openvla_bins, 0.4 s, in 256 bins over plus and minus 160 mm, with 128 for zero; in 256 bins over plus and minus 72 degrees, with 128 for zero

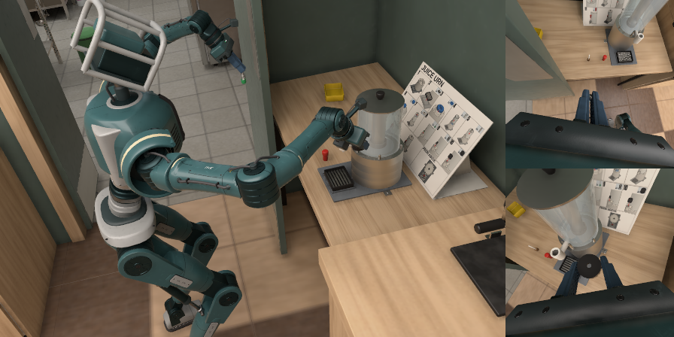R 310 -76 1355, 53 24 81, 73 37 -58, 39. L -39 -348 1600, 65 63 43, -11 64 -76, 4. Base. Camera 1080, -12 -77 -63

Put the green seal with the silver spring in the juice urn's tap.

128 128 128 128 128 128 0 195 164 95 129 132 132 1 128 128 128
